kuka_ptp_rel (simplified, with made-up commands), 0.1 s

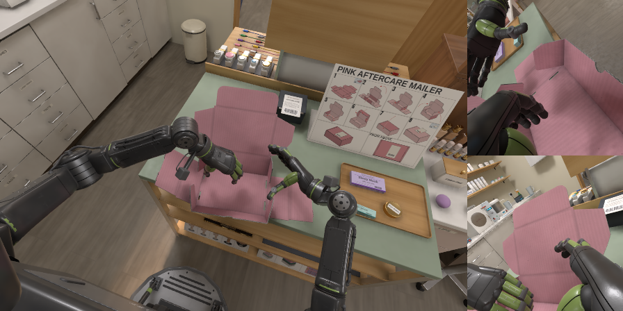R joints 21 33 -4 90 97 -68 14, 504 -183 994, -19 91 -38, 98 22 3, 96, tips 15 -36 106, 21 130 107, 4 130 108, -12 131 104, -30 124 85. L joints 56 14 -59 90 64 -75 -22, 473 -52 924, 6 6 -100, -15 99 5, 73, tips 15 -3 124, 21 -91 126, 4 -90 126, -12 -91 121, -28 -93 108. Torso joints 456. Base. Camera 146 -167 1580, 54 13 -83, 32 -95 5

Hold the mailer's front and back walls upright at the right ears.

L: PTP_REL {A1 -1.37, A2 -0.17, A3 -0.61, A4 -1.33, A5 -0.78, A6 1.75, A7 -1.23}
